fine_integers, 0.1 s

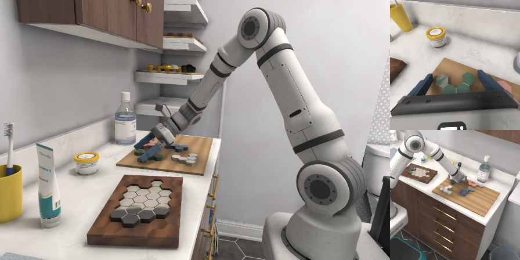R 585 -239 927, 69 40 -60, 50 -87 0, 110. Camera 306 523 1213, 12 -96 -24, -99 -14 6
58546,-23877,92687,-25313,-6785,-12665,10963

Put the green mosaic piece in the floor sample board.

58545,-23878,92687,-25314,-6794,-12665,8300
